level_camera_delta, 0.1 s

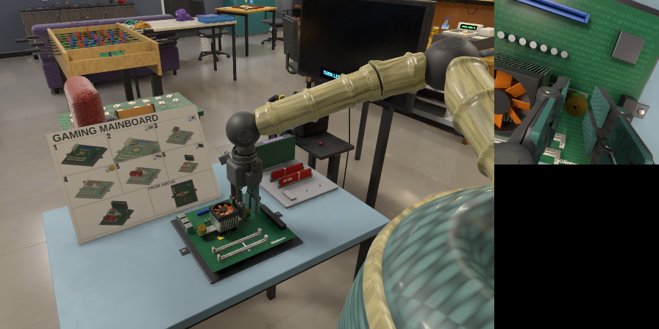R -12 584 795, 0 100 0, 86 0 51, 27. Base. Camera 651, -1 49 87, 100 1 0

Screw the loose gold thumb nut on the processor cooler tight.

R500499501500504500485 B500500500
